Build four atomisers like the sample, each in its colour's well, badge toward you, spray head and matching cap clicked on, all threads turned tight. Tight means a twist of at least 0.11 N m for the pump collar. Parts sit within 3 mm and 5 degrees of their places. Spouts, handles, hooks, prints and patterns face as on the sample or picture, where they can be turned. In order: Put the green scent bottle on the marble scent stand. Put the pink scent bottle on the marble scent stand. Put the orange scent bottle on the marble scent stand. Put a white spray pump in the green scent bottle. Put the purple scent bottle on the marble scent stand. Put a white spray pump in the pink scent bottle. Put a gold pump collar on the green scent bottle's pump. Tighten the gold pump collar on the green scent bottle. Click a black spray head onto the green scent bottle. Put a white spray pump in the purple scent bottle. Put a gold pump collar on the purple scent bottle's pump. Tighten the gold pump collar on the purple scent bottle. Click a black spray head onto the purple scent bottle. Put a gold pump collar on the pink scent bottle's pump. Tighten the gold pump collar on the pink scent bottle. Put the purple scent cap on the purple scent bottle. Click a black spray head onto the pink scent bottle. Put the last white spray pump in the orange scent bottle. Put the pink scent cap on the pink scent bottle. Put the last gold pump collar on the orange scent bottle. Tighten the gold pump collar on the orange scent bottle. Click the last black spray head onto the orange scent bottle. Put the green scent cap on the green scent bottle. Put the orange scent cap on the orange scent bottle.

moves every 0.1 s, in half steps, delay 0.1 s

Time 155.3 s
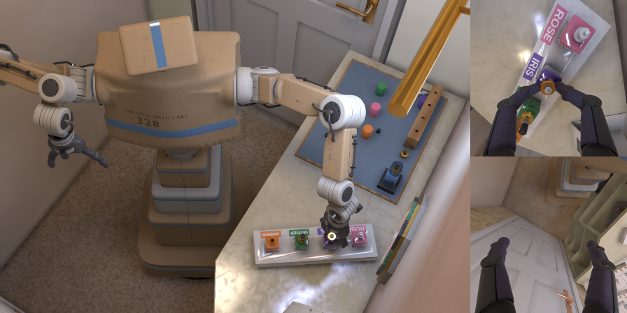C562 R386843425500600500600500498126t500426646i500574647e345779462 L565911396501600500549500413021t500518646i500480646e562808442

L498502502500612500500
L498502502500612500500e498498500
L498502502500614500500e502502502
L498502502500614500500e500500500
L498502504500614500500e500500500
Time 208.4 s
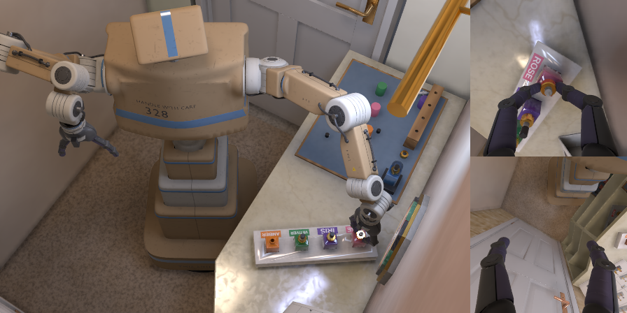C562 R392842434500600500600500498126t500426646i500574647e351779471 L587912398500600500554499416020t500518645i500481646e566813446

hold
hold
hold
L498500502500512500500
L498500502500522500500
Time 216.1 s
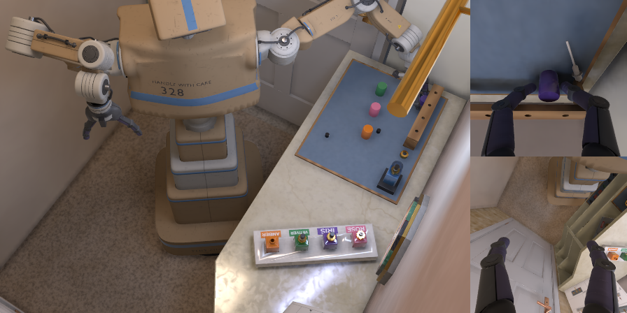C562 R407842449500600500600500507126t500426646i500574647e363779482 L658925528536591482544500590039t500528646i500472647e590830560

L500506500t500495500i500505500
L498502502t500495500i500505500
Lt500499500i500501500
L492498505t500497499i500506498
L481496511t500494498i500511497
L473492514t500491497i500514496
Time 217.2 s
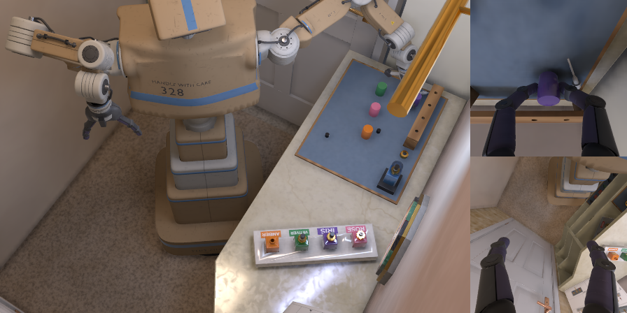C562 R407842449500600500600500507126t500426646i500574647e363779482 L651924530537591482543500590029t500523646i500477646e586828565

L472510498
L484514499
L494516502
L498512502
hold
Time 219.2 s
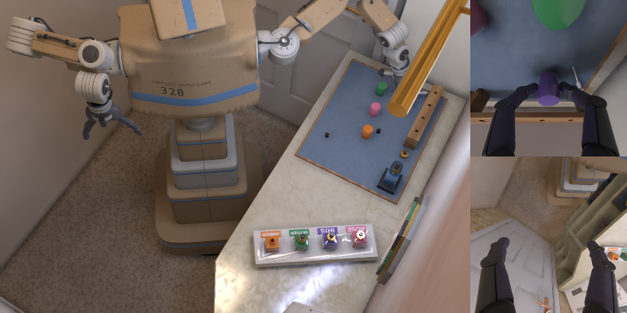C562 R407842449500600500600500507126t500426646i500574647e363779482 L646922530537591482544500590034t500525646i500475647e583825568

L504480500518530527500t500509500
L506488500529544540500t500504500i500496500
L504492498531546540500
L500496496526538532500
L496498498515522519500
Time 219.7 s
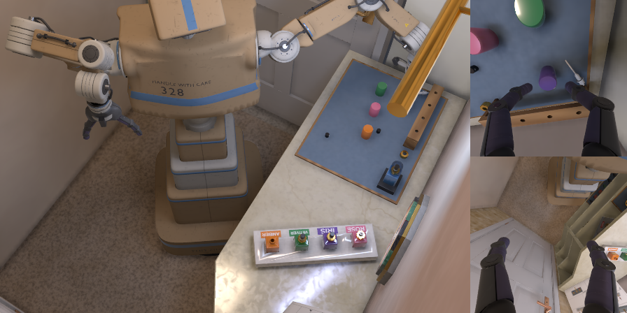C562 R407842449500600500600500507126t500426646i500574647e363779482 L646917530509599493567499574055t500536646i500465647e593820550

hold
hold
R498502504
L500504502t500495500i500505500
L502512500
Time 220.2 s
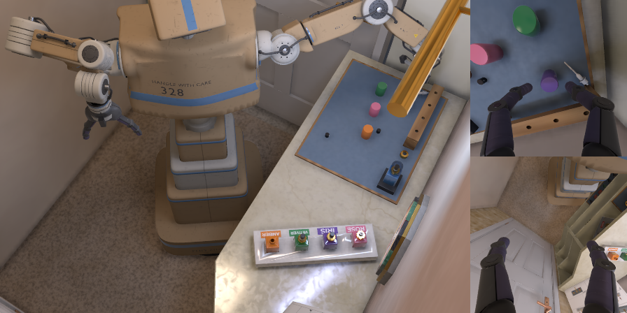C562 R407842449500600500600500507126t500426646i500574647e363779482 L646916530500600499574501567055t500536646i500465647e596821542

L502522500502500498500t500495500i500505500
L502536500t500495500i500505500
L500544500t500495500i500505500
L500536502t500495500i500505500
L498524502t500495500i500505500
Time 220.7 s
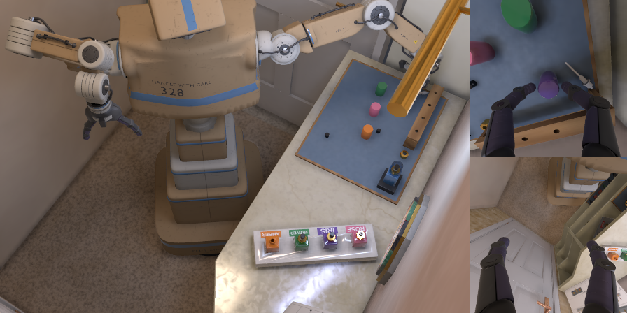C562 R407842449500600500600500507126t500426646i500574647e363779482 L647923529500600500574499567041t500529646i500471647e598825540

L498512502t500495500i500505500
Lt500495500i500505500
Lt500499500i500502500
L498498500t500497499i500506498
L496482500t500494497i500512496
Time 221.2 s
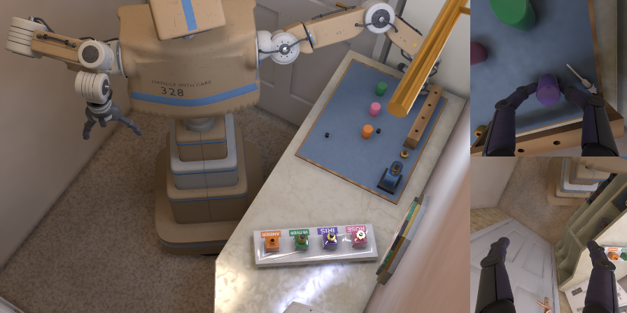C562 R407842449500600500600500507126t500426646i500574647e363779482 L647926529501600500574499567031t500523646i500475647e598827539

L494462494t500491497i500514495
L480450475500506500500i500513496
L464452448500512502500
L446460422500518502500t500491498e492472501
L435472406500522500500e496484496
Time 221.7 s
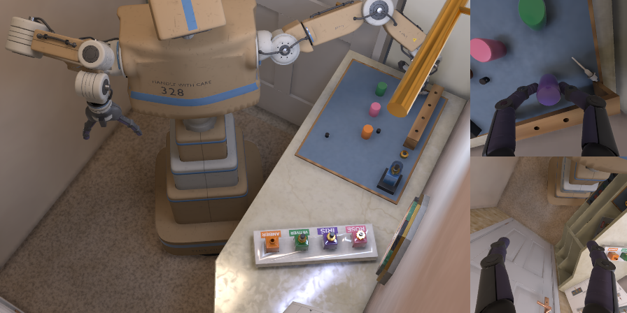C562 R407842449500600500600500507126t500426646i500574647e363779482 L643917523501600501577499564029t500523646i500477646e596820541

L432478399498526500500
L432478397498528502500
L432478397500530502500
L430478397500532502500e510502451
L432480399500532500500e506488439
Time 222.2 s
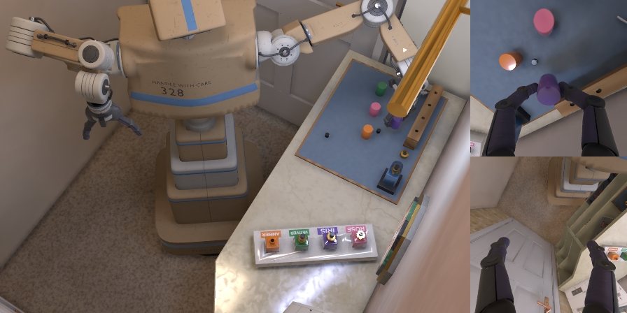C562 R407842449500600500600500507126t500426646i500574647e363779482 L626910496501600501590499543029t500523646i500477646e597819536

L430478395498534500500e498474424
L430478393498534502500e494474418
L430478393498534502500e487474411
L432478393498534502500e475466404
L432476393498532502500
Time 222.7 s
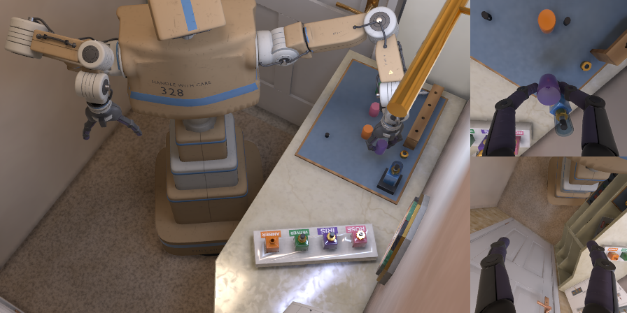C562 R407842449500600500600500507126t500426646i500574647e363778482 L608904468501600501599499514029t500523646i500477646e596814516

L428476391498530502500
L430476393496528500500
L432476395496526500500
L435478401498524502500
L450484423498516502500
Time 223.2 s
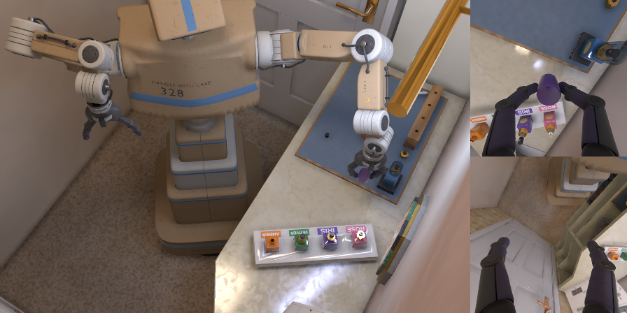C562 R407842449500600500600500507126t500426646i500574647e363779482 L590898439501600501599499487029t500523646i500477646e584805489

L464488446496510500500
L482492473496506500500
hold
hold
hold
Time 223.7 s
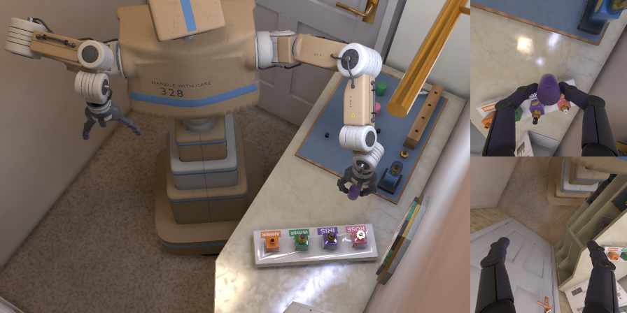C562 R407842449500600500600500507126t500426646i500574647e363779482 L582895426501600500597499478029t500523646i500477646e576804479

hold
hold
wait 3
B503499498
B510495493
B520489486
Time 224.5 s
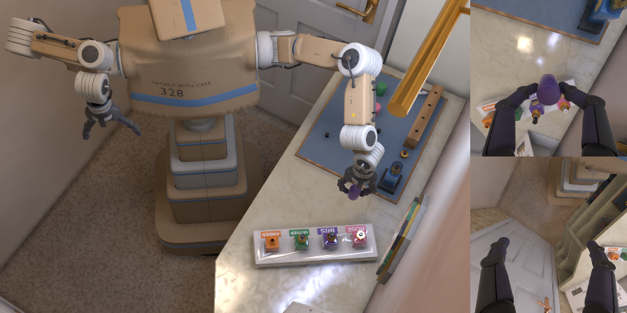C562 R406842449500600500600500507126t500426646i500574647e362779482 L582895426500600500597500478029t500523646i500477646e576804478

B528484481
B533482478
B532483478
B525487482
L503498512 B516492489
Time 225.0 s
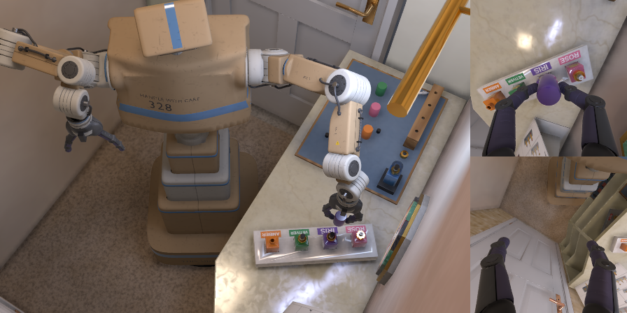C562 R394843437500600500600500500126t500426646i500574647e353779473 L568896402501600500596499471029t500523646i500477646e565804456

hold
hold
hold
hold
hold
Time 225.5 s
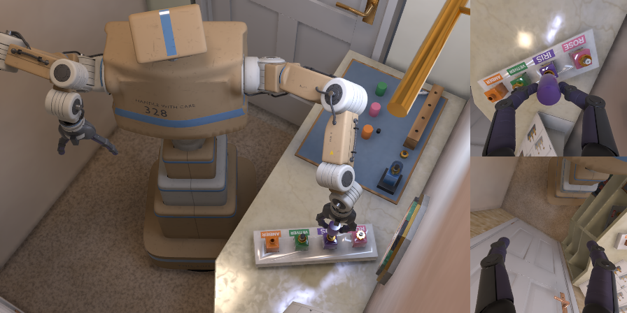C562 R391842435500600500600500498126t500426646i500574647e350779472 L565895398500600500595500469029t500523646i500477646e563804450

L498502500
hold
hold
L500508502t500488496i500516496
L500518502498500498500t500480492i500527490
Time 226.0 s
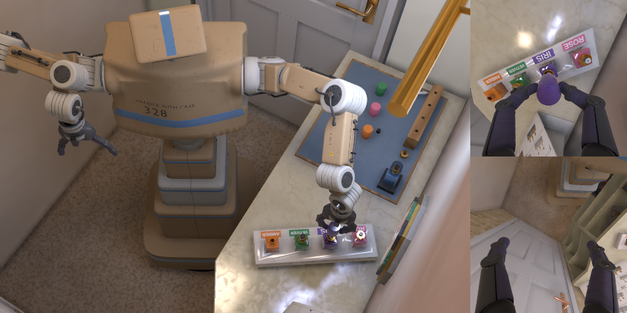C562 R391842435500600500600500498126t500426646i500574647e350779472 L564895397500600500595499469029t500523646i500477646e563804450

L500522502t500474488i500536483
L498522502
L498526502i500537482
L498530502t500475489
L498528502
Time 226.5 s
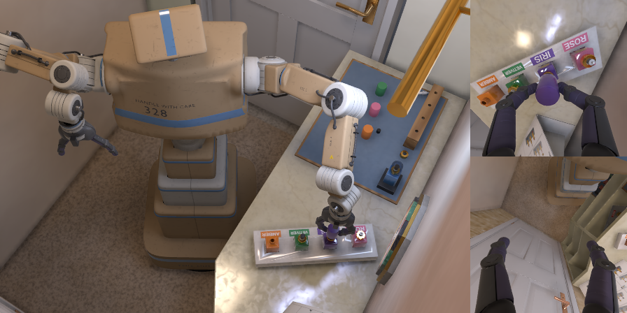C562 R391842435500600500600500498126t500426646i500574647e350779472 L565901397501600499595498469027t500521645i500477646e563807449

L500524502
L500522502
L500518502
L498516502
L498516502
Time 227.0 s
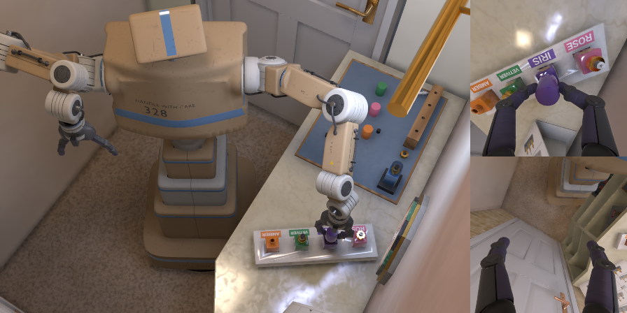C562 R391842435500600500600500498126t500426646i500574647e350779472 L565907397501600499595499469027t500521645i500477646e564810447

L498516502
L500518504
L500520504
L500524504
L498524504
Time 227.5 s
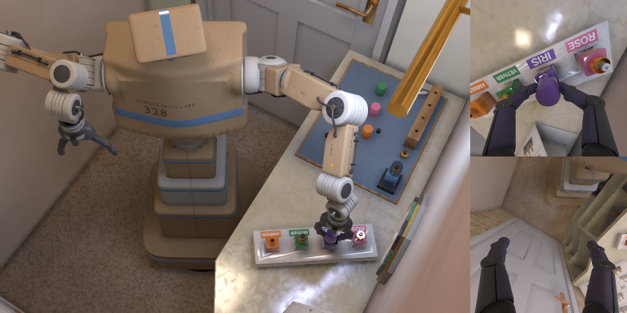C562 R391842435500600500600500498126t500426646i500574647e350779472 L565910397501600499595498469027t500521645i500478646e564812447

L498520504
L500512504
L500502504
L500494504
L500490504
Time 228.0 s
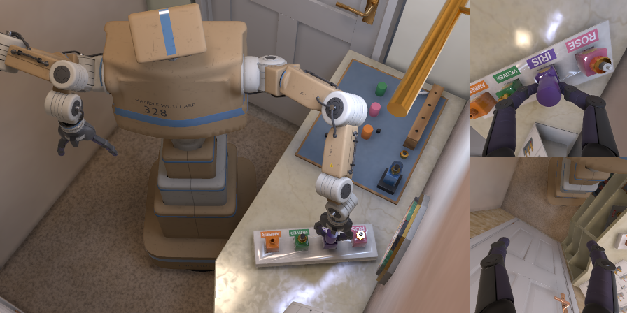C562 R391843435500600500600500498126t500426646i500574647e350779471 L564910397501600499595498469027t500522645i500478645e564812446

L500490504
hold
hold
L498498502t500475489i500537481
hold
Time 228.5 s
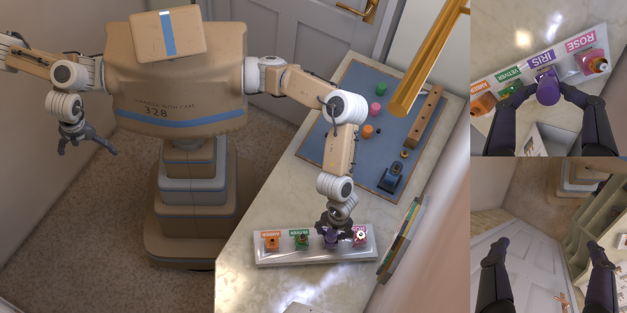C562 R391842435500600500600500498126t500426646i500574647e350779472 L565909397501600499595499469027t500522645i500478646e564811447

L498504502
L498510502
L500508502
hold
hold
hold
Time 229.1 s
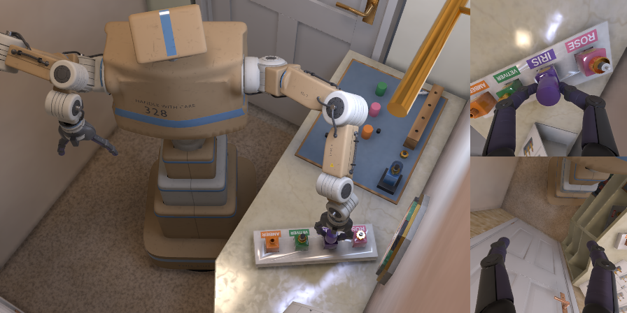C562 R391842435500600500600500498126t500426646i500574647e350779472 L565910397501600499595499469027t500522645i500478646e564811447

L498500502t500487496i500520493
L498494502t500501500i500501500
L498474502500500498500t500502500i500498500
L500454506t500504500i500496500
L505440516500502500500t500506500i500493500
L514440531t500506500i500493500
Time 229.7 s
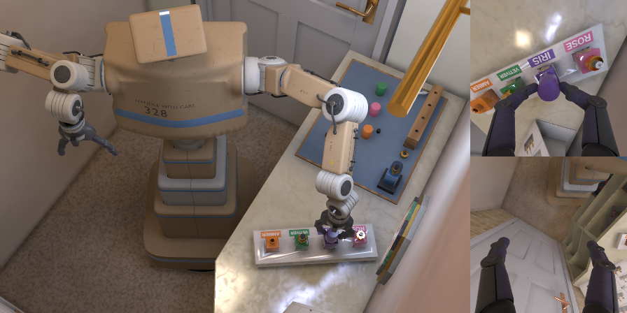C562 R391842435500600500600500498126t500426646i500574647e350779472 L565904397502600499595498469033t500525646i500475646e564808448

L533456564500506500500i500495500
L547478595500510500500i500498500
L556494614502514500500
L559502618502514500500
L559504618502516500500
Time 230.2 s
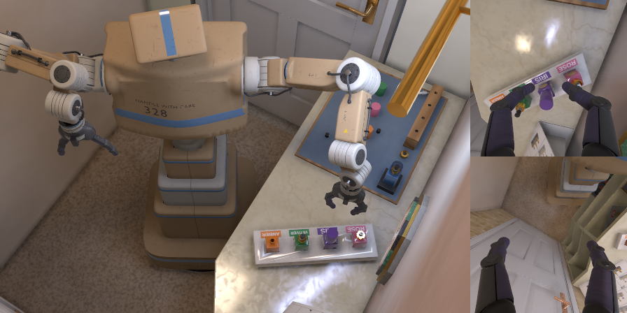C562 R391842435500600500600500498126t500426646i500574647e350779472 L574895416501600498593498462045t500531646i500469646e575802468

L559506618502518500500
L559506620502518500500
L559506622502518498500
L559504620504518498500
L561504622504520500500
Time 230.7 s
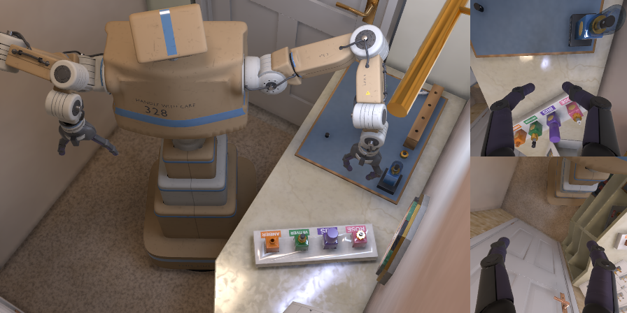C562 R391842435500600500600500498126t500426646i500574647e350779472 L590896446500600498586499448045t500531646i500469646e584807498

L559506620502518500500
L559508618502518498500
L557516616502518498500
L557528616502516500500
L552548606502514500500
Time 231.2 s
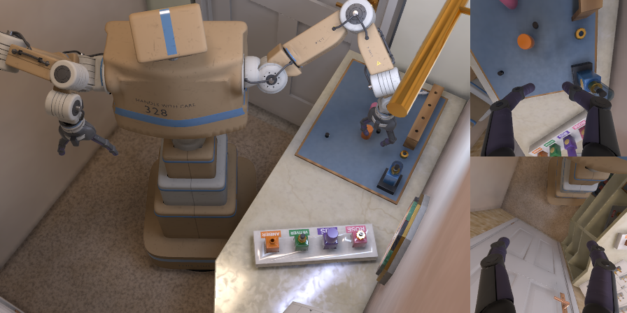C562 R391842435500600500600500498126t500426646i500574647e350779471 L606898478500600499575499434045t500531646i500469646e578803519

L547566595502514498500
L536582576502512498500
L524588550502508498500
L510578525
L503562512500502498500
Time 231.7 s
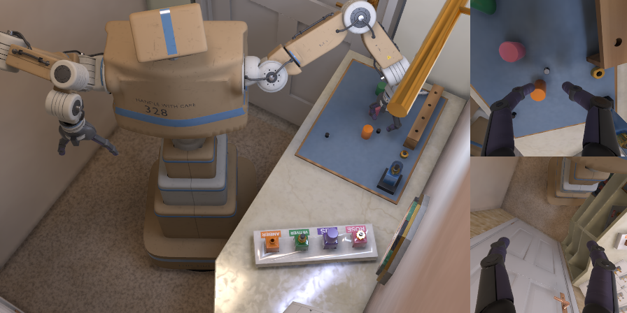C562 R391842435500600500600500498126t500426646i500574647e350779471 L617916500499600500568500426045t500531646i500469646e580811523

L498536504
hold
hold
hold
hold
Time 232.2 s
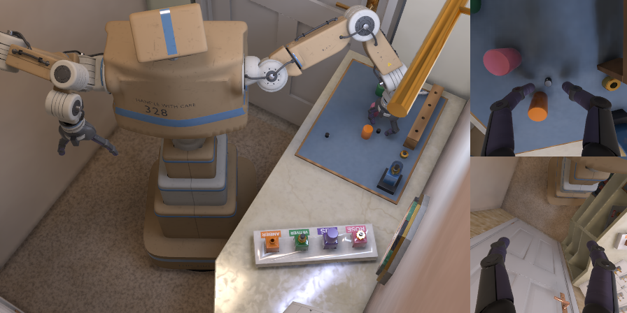C562 R391842435500600500600500498126t500426646i500574647e350779471 L617924501500600500567500426045t500531646i500469646e583816523

hold
hold
L498500500
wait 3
L496506502t500496500i500505500
L496510502
L498516502t500496500
L498520502t500496500i500505500
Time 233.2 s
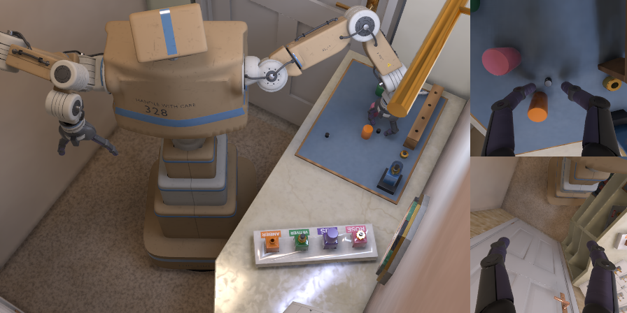C562 R391842435500600500600500498126t500426646i500574647e350779471 L617925501500600500567500426040t500528646i500472646e583816522

L498520502t500496500i500505500
L498516502t500496500
Lt500496500i500505500
Lt500496500i500505500
Lt500496500
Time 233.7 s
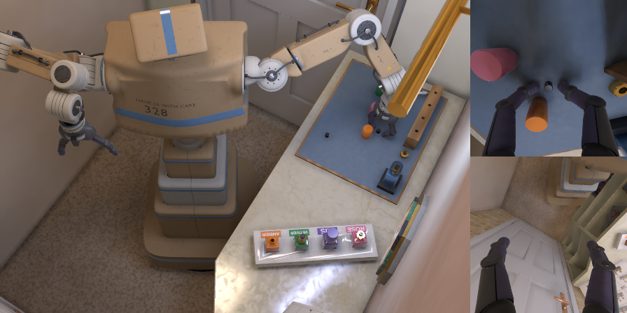C562 R391842435500600500600500498126t500426646i500574647e350779471 L617929501500600500567500426028t500522646i500478646e584818521

Lt500496500i500505500
Lt500496500i500505500
Lt500496500i500505500
Lt500496500i500505500
L498498502t500496500i500505500
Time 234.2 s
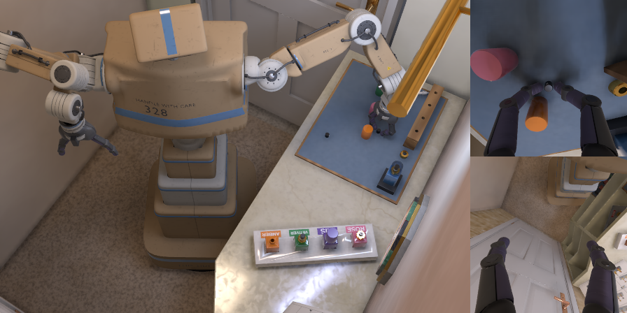C562 R391842435500600500600500498126t500426646i500574647e350779471 L617929501500600500567500426016t500516646i500483647e584818521

L498480502t500496500i500505500
L498456500t500499500i500502499
L495430492500498500500t500497498i500507497
L490414479500496500500t500494497i500511495
L485408457500492500500t500492496i500513494e478454498
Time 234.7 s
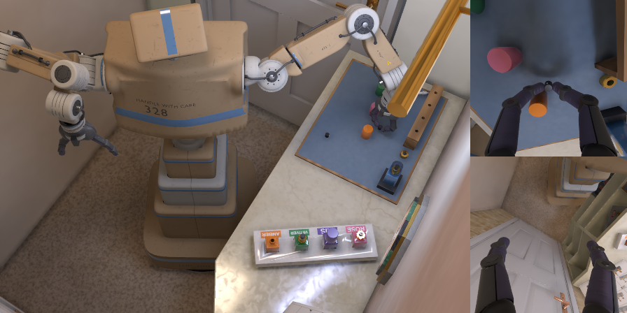C562 R391842435500600500600500498126t500426646i500574647e350779471 L617920500500600500567500426011t500514646i500486647e581813523

L479412433500488502500i500512495
L471426410500484502500t500492497
L466446394500482502500
L463464384500478500500
L461480383500478500500
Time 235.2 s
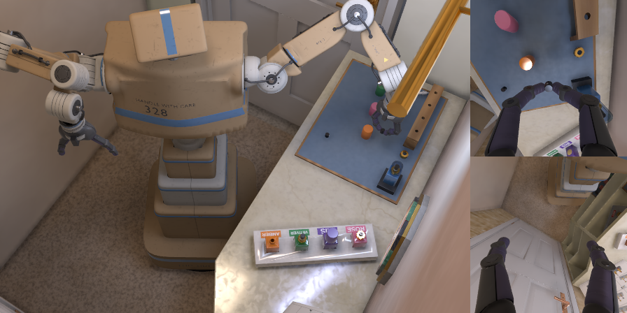C562 R391842435500600500600500498126t500426646i500574647e351779471 L611899481500600500575500434009t500513645i500488646e579803517

L461490379498478502500
L461494379498476502500
L461496381498476500500e513514407
L461496379498476500500e498502396
L461496377498478500500e484496389
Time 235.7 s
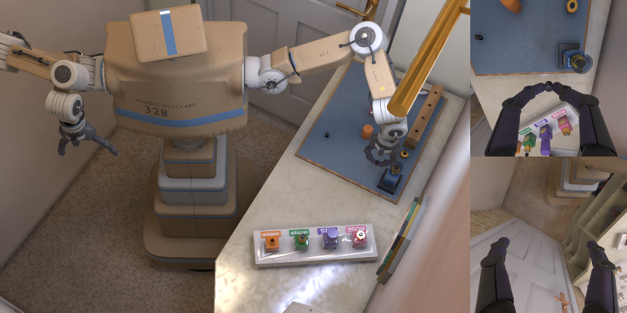C562 R391842435500600500600500498126t500426646i500574647e350779471 L602895449500600501588500452009t500513645i500488646e584807496

L461498377498478500500e472494386
L461496377498480500500
L463496378496482500500
L463504382496484500500
L464512388496486500500
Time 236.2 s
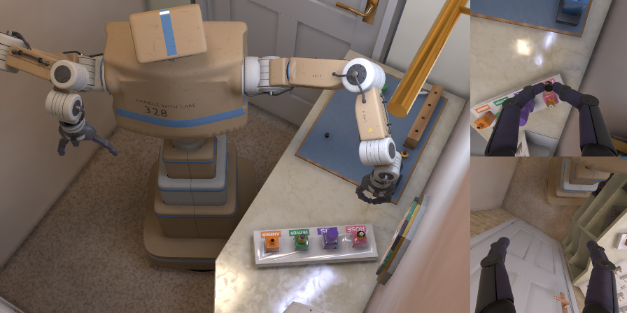C562 R391842435500600500600500498126t500426646i500574647e350779472 L593895416500600502596501471009t500513645i500488646e576806466

L472524422496492498500
L483532453496496498500
L495522482
L500508496498500500500
hold
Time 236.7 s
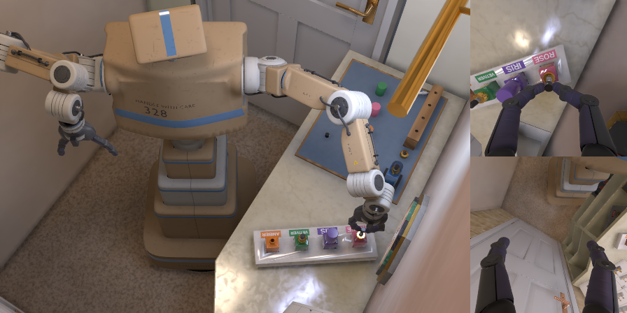C562 R391842435500600500600500498126t500426646i500574647e350779472 L587901398500600501598500478009t500513645i500488646e567812449

L498500502
Lt500490496i500514494
L498504502498502500500t500485493i500522489
L498508502t500484493i500523489
L498512504498502500500
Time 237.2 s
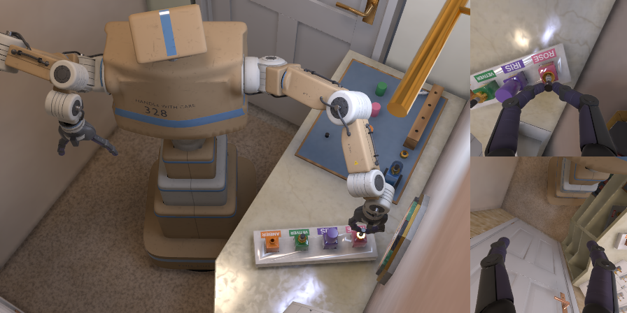C562 R391842435500600500600500498126t500426646i500574647e350779472 L587901398500600500597500478009t500513645i500488646e567813449

L498514504
L498512502i500524488
L498508502
L500508502
L500508504
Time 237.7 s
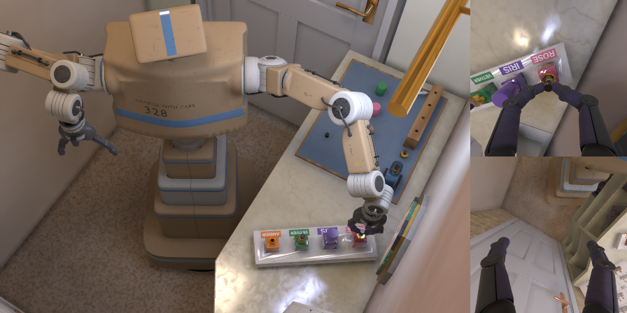C562 R391842435500600500600500498126t500426646i500574647e350779472 L587904398500600499597500477008t500512645i500488646e568814449

L498510504
L498512502
hold
hold
hold
